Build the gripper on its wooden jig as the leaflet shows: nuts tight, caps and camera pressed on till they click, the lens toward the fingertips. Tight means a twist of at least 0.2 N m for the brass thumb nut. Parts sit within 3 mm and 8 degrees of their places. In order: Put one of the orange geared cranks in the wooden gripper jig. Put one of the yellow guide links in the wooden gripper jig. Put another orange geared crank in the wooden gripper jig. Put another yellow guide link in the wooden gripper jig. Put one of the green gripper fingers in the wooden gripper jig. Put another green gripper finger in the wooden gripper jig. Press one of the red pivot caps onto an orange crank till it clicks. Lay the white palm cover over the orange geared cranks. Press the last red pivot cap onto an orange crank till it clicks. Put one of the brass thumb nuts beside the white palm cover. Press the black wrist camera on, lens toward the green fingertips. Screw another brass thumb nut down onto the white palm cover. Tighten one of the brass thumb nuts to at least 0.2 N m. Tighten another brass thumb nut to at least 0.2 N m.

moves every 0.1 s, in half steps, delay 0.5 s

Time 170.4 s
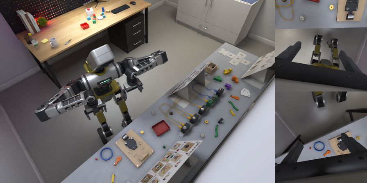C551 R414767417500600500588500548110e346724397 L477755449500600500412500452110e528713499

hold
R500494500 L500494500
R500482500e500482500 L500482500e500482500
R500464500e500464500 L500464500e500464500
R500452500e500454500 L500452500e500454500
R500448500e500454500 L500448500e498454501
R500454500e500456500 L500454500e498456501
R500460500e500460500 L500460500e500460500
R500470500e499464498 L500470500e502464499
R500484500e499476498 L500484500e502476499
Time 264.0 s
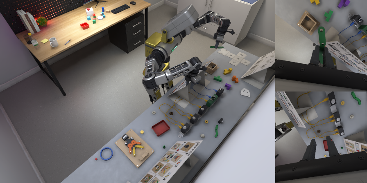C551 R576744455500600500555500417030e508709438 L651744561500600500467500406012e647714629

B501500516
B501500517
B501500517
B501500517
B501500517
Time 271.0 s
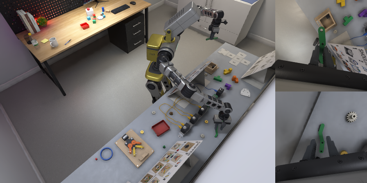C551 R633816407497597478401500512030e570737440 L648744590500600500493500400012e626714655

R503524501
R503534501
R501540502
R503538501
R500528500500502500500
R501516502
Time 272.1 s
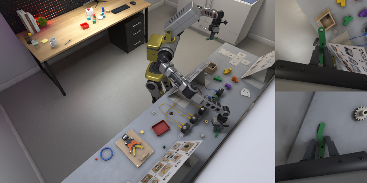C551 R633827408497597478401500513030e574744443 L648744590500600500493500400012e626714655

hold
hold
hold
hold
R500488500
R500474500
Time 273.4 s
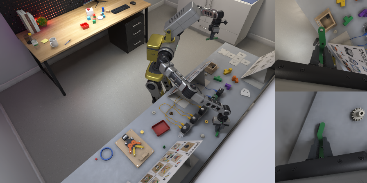C551 R633819408497597478401500513012e571738441 L648744590500600500493500400012e626714655

R504444614506500500500
R506444617506500500500
R507444619507500502500
R507446619509500501500
R507444619508500499500
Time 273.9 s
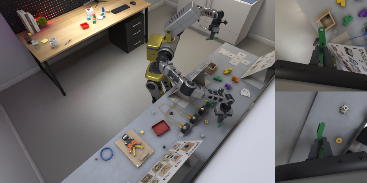C551 R634800422498598479401500513012e566725438 L648744590500600500493500400012e626714655

R507444619506500500500e531466527
R507444619506500500500e538464533
R507446619508500499500e539468536
R507444619508500499500
R507444619507500502500
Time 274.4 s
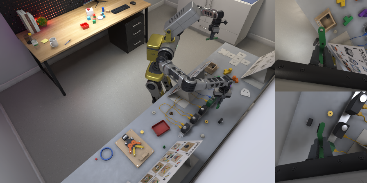C551 R636783456499599486401500513012e569718441 L648744590500600500493500400012e626714655

R508444617506500500500
R508446617506500500500
R506444617506500500500
R506444617508500499500
R507444615508500499500
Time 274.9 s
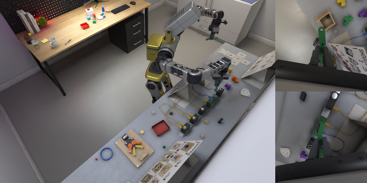C551 R638768488499600491401500513012e580709451 L648744590500600500493500400012e626714655

R505450605
R504458590504500499500
R502470563504500499500
R501482538
R502492516
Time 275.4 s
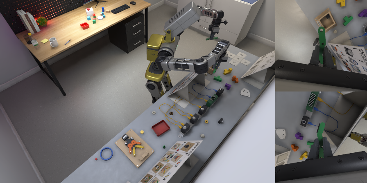C551 R640754517499600497401500513012e591701469 L648744590500600500493500400012e626714655

R501498504502500499500
hold
hold
hold
B498500504
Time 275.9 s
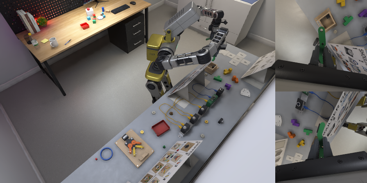C551 R640746535500600499401500513012e595698480 L648744590500600500493500400012e626714655

R500500500 B494500511
B489500519
B484500527
R499500503 B479499534
R499500503 L499500503 B475499541
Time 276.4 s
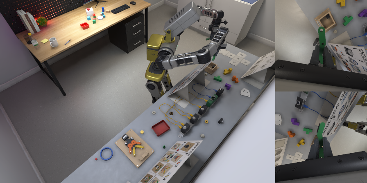C551 R640746536500600500401500513012e595698480 L648744591500600500494500400012e626714655

R499498503500498500500 B471499548
B468498554
B465498560
B462498565
L498498501 B458497570
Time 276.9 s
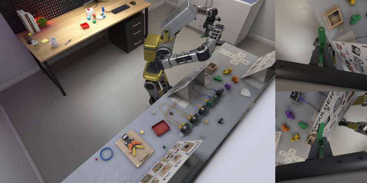C551 R634746550500600500400500502012e594698490 L635744605500600500505500400012e606714667

B456497574
B454497578
R500500500 B453497580
B452496582
B451496583
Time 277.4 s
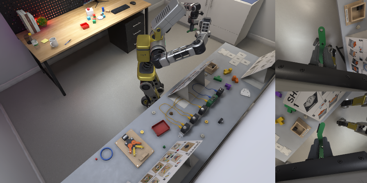C551 R612746579500600500403500475012e590698509 L599744633500600500530500405012e561714684

L499500498 B451496584
B451496583
B451496582
B452497581
B454497578
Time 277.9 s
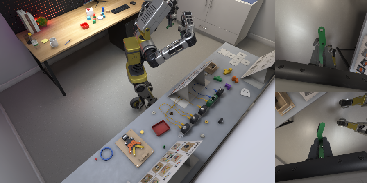C551 R581746603500600500414500450012e578698532 L554744652500600500555500417012e498714689

B457497574
B459497570
B461497566
B464498561
B468499555
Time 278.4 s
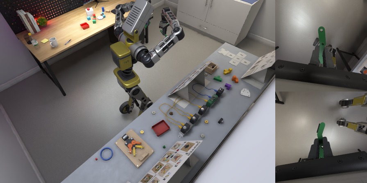C551 R540746619500600500433500426012e559698550 L500744657500600500578500437012e435714676

B471499549
L503500501 B475499542
R502500499 B479499535
R504500499 B484499527
B489500520
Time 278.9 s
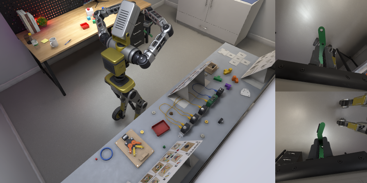C551 R504746622500600500454500411012e542698559 L455744648500600500591500459012e390714652

L503500501 B493500512
L503500501
B494500501
B487500500
L499500498 B477500500
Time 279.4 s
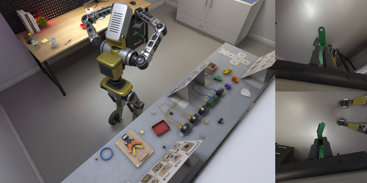C551 R490745620500600500464500407012e532698562 L438744641500600500595500469012e371714636

B468500500
B459500500
R499500498 B452500500
B446500500
B440500500
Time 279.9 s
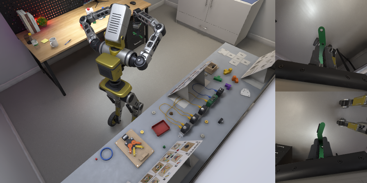C551 R486746616500600500465500407012e529698558 L435744637500600500595500470012e367714630

B436500500
B433500500
B431500500
B430500499
B431500499
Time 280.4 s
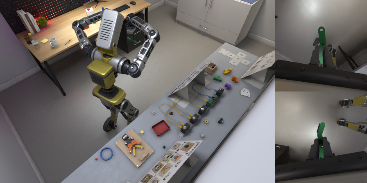C551 R469746591500600500465500406012e514698536 L418744611500600500595500470012e352714608

B433500500
B435500500
B439500500
B445500500
B451500500
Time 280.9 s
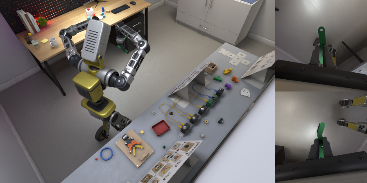C551 R449746559500600500464500407012e493698505 L397744580500600500595500470012e332714577

B458500500
B466500500
B475500500
B483500500
B492500500
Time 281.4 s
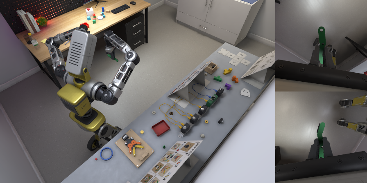C551 R432746534500600500464500407012e476698478 L380744555500600500595500470012e314714551

B499500498
B501500493
B501500486
B501500480
R501498497500502500500 B501500474
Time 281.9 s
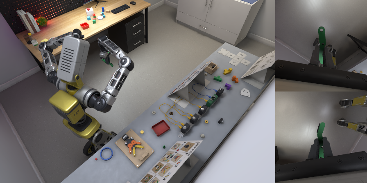C551 R426746525500600500464500407012e469698468 L375744546500600500595500470012e307714541

B501500469
B502500463
R500500500 B502500458
L502500499 B503500452
L502500499 B503500447
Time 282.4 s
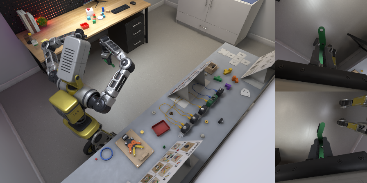C551 R433746523500600500457500410012e471698463 L383744547500600500593500463012e314714545

B503500442
B503500438
B504500434
R502500499 B504500430
B504500427
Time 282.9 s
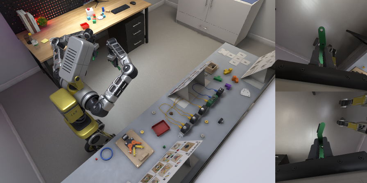C551 R449746513500600500442500419012e476698448 L404744546500600500585500447012e334714555

B505499424
B505499421
L502500499 B505500419
R499500498 B505500417
B505500416
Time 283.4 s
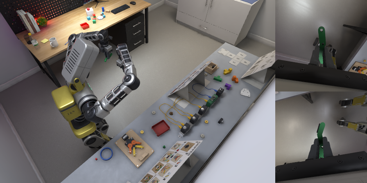C551 R466746496500600500425500434012e477698425 L430744538500600500571500429012e367714564

B505499415
B505499414
B505499414
B504500415
B504500416
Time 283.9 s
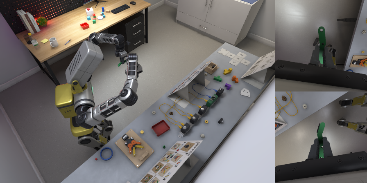C551 R482746468500600500408500460012e472698396 L461744519500600500546500411012e409714563

B505500416
B505500418
B505500421
B504499423
B504499426
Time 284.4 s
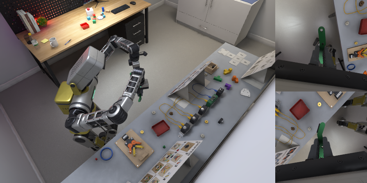C551 R489746431500600500400500494012e456698370 L487744487500600500512500401012e450714548

R500500500 B504500429
B504500433
B504500437
B504500442
B503500446
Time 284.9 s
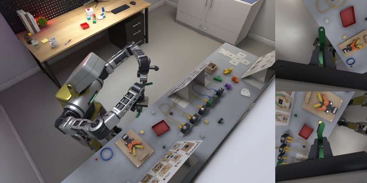C551 R486746403500600500402500521012e436698352 L498744457500600500485500401012e482714523

B503500451
B502500456
R501500502 L501500502 B502500462
B502500468
B502500473
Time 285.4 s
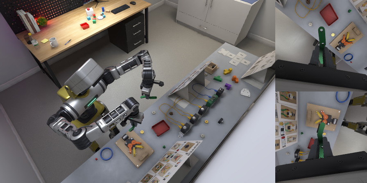C551 R477746380500600500410500543012e417698342 L502744430500600500463500407012e501714498

B501500479
B501500485
R501498502 L499500503 B501500491
L501500502
hold
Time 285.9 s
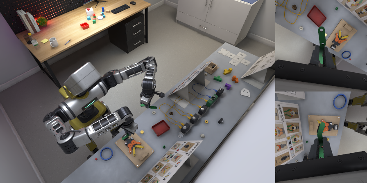C551 R470746368500600500416500555012e405698338 L501744414500600500451500413012e509714482

hold
hold
hold
R502510499498490501500
R504524499498478501500
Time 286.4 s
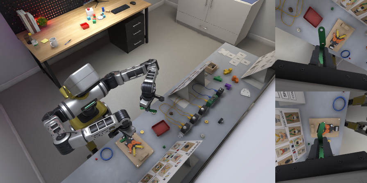C551 R468746366500600500418500557012e402698338 L501744411500600500448500415012e511714478

R506548498496458501500
R509570496493440503500
R513588495490424502500
R517596494489414500500
R518600496489410500500
R518600496490410497500
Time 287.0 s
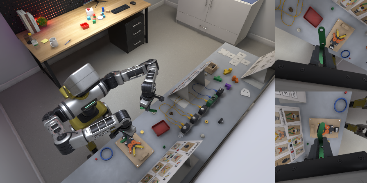C551 R469749366499600499412500548012e403701337 L501744411500600500448500415012e511714478

R518600496490408495500
R519600495491408493500
R519598499493412492500
R519594499495416491500
R515584499496430491500
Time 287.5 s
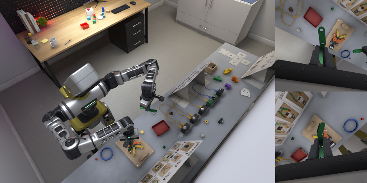C551 R473777364503599489406500466012e408714336 L501744411500600500448500415012e511714478

R510572498497448493500
R506562500499468496500
R504552500499486498500
R501538502
R500522500
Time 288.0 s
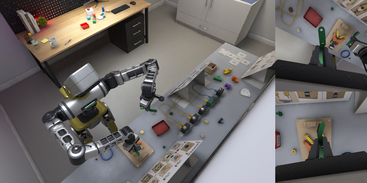C551 R478800364517598491452500412012e408729333 L501744411500600500448500415012e511714478

R500510500500500500500
hold
hold
hold
R499502498
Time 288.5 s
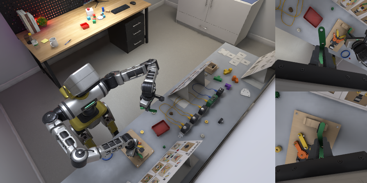C551 R479815364521598494471500404012e408736334 L501744411500600500448500415012e511714478

R501504497498498501500
R500508496
R499508498
R498510501
R500510500
R500510500
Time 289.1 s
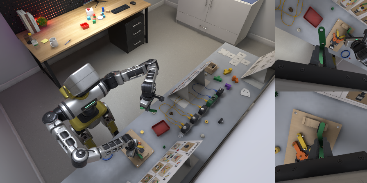C551 R479816363521598494472500404012e409737334 L501744411500600500448500415012e511714478

R500508500
R500506500
R500504500
hold
hold
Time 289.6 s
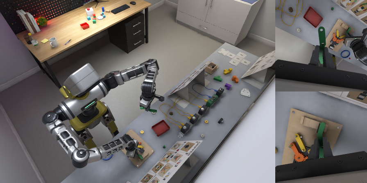C551 R479819363521598493472499404012e409738334 L501744411500600500448500415012e511714478

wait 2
R502500499499500498500
R502502499
hold
R500506500
R500508500
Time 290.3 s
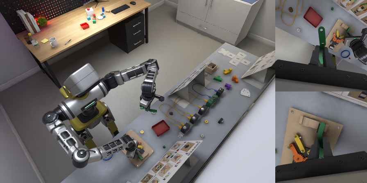C551 R479819363521598493472499404012e409739334 L501744411500600500448500415012e511714478

R500508500
hold
R500502500
hold
hold
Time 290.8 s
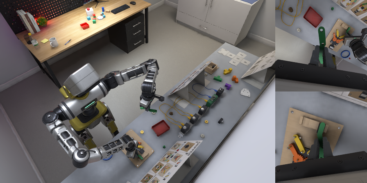C551 R479821363522597493472499404012e409739334 L501744411500600500448500415012e511714478

hold
R500500500498500501510
R500500500498500501508
R500500500500500500500
hold
R500496500
R500486500e502484499
R499468498
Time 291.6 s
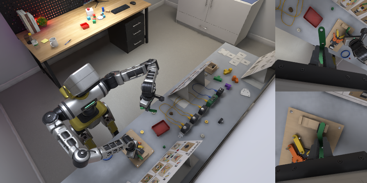C551 R479821363521597492472498404020e409740335 L501744411500600500448500415012e511714478

R497448499
R490440491500504500500
R476450475501508502500
R457468454501512504504
R439486433501518504500
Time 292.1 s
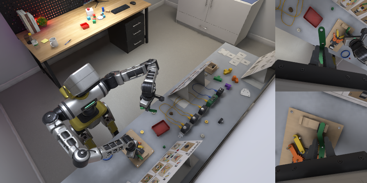C551 R479819363521597493472499404020e409737334 L501744411500600500448500415012e511714478

R425496419501524504500
R416500412502526506500
R412500407504526505500e414488460
R412502407504528505500
R412502409504528505500
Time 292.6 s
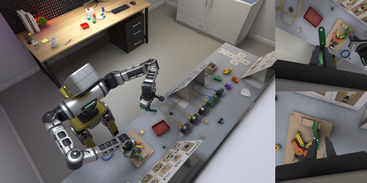C551 R470807354519598491463499407024e399729326 L501744411500600500448500415012e511714478

R412502409504526505500
R412500409502526506500
R412500409502528506500
R412500409504528505500
R414500408506526504500e424498503
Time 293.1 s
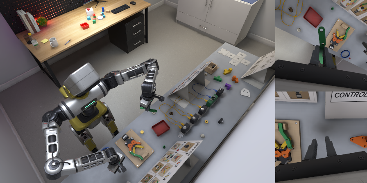C551 R447807329513599490441500419024e375727316 L501744411500600500448500415012e511713478

R414500408504526505500e432498506
R414500408504528505500e443500509
R412500409503528503500e448502509
R412500409505526502500
R413500411505526502500
